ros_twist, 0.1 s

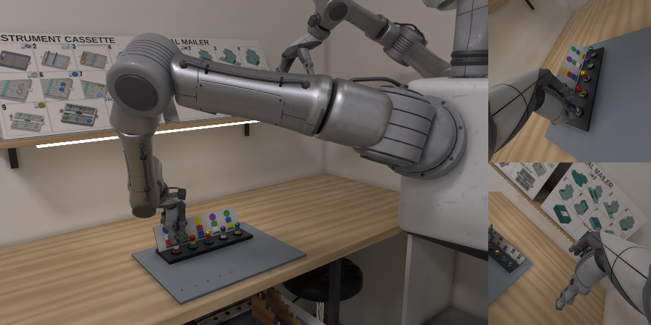R 545 -139 451, 0 0 -100, 100 0 0, 104, tips 9 -10 133, 25 112 135, 7 113 135, -11 113 131. L 659 239 63, 1 0 -100, -50 87 0, 7, tips 17 -39 134, 26 -61 136, 7 -63 134, -11 -47 60. Base. Camera -158 824 497, 67 -70 -23, -73 -69 -2

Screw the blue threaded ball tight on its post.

right_twist: {linear: {x: 0.000, y: 0.000, z: 0.000}, angular: {x: 0.00, y: 0.00, z: 0.00}}
right_gripper: {position: 0.104}
right_thumb: {thumb_x: 0.000, thumb_y: 0.000, thumb_z: 0.000}
right_index: {index_x: 0.000, index_y: 0.000, index_z: 0.000}
right_middle: {middle_x: 0.000, middle_y: 0.000, middle_z: 0.000}
right_ring: {ring_x: 0.000, ring_y: 0.000, ring_z: 0.000}
left_twist: {linear: {x: 0.000, y: 0.000, z: 0.000}, angular: {x: -0.02, y: 0.00, z: -2.10}}
left_gripper: {position: 0.000}
left_thumb: {thumb_x: 0.000, thumb_y: 0.000, thumb_z: 0.000}
left_index: {index_x: 0.000, index_y: 0.000, index_z: 0.000}
left_middle: {middle_x: 0.000, middle_y: 0.000, middle_z: 0.000}
left_ring: {ring_x: 0.000, ring_y: 0.000, ring_z: 0.000}
cmd_vel: {linear: {x: 0.000, y: 0.000}, angular: {z: 0.00}}
